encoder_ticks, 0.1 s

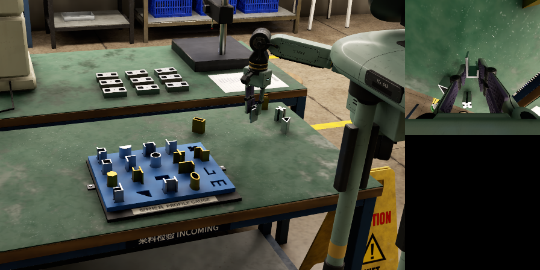R joints 38 99 -81 94 -80 98 -63, 747 94 81, 0 0 -100, 86 51 0, 23. Torso joints 621. Base. Camera -870 901 851, 84 -32 -44, -34 -94 4
2476,3173,1126,3119,1132,3163,1334,23,621,0,0,2048

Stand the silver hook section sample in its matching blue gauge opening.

2452,3219,1149,3168,1192,3174,1615,13,621,0,0,2048
